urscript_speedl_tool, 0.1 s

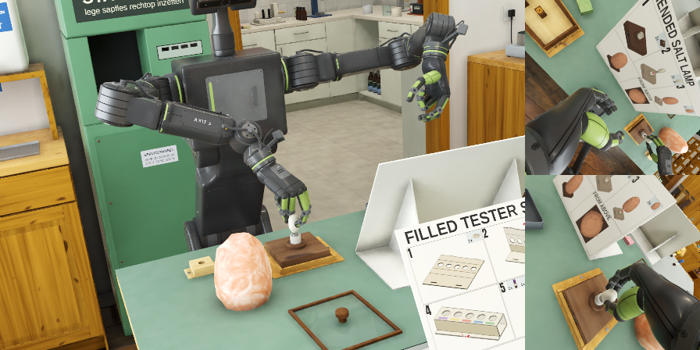R 13 578 1355, 0 100 0, 79 0 -62, 18, tips 15 31 123, 24 64 125, 6 64 124, -10 42 56, -22 42 51. L 342 380 1513, -75 45 -48, -54 -84 7, 40, tips 15 -19 124, 23 -74 125, 7 -74 125, -10 -40 66, -21 -39 60. Base. Camera 676, -3 32 95, 99 10 0

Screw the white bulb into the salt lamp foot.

speedl(in_tool([0.000, 0.000, 0.000, -0.02, 0.01, 2.03]), a=5) # right
rq_move(248) # right
set_thumb([0.010, 0.019, -0.011]) # right
set_index([0.000, 0.000, 0.000]) # right
set_middle([-0.007, -0.017, -0.005]) # right
set_ring([0.000, 0.000, 0.000]) # right
set_little([0.000, 0.000, 0.000]) # right
speedl(in_tool([0.000, 0.000, 0.000, 0.00, 0.00, 0.00]), a=5) # left
rq_move(148) # left
set_thumb([0.000, 0.000, 0.000]) # left
set_index([0.000, 0.000, 0.000]) # left
set_middle([0.000, 0.000, 0.000]) # left
set_ring([0.000, 0.000, 0.000]) # left
set_little([0.000, 0.000, 0.000]) # left
set_base([0.000, 0.000, 0.00])
